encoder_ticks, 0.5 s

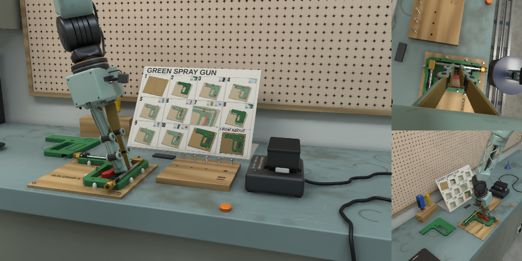R joints -9 47 114 -38 28 -46, 725 14 50, 0 -29 -96, -100 0 0, 16. Torso joints 164. Camera -65 -395 349, 94 25 -24, 26 -97 1
1943,2578,3340,1617,2367,1526,16,164

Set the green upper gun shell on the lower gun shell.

1931,2559,3294,1726,2424,1548,56,164
